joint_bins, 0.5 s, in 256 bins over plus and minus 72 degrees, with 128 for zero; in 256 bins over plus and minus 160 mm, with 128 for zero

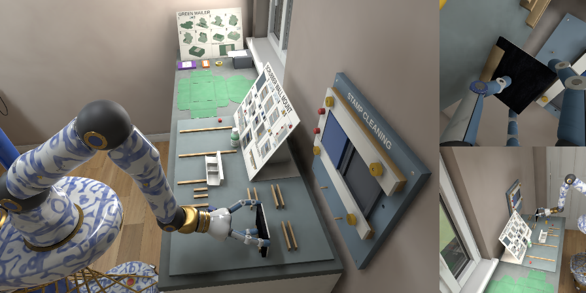R joints 9 48 1 126 -7 -61 0, 637 -50 79, 93 -2 -37, 37 -1 93, 89, tips 0 -12 147, 63 36 147, -63 36 147. Torso joints 590. Base. Camera 528 -475 801, 3 74 -67, 100 -9 -4

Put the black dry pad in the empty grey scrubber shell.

128 127 128 128 128 129 128 124 128 128 128 115 122 129 141 122 129 128 128 128 128
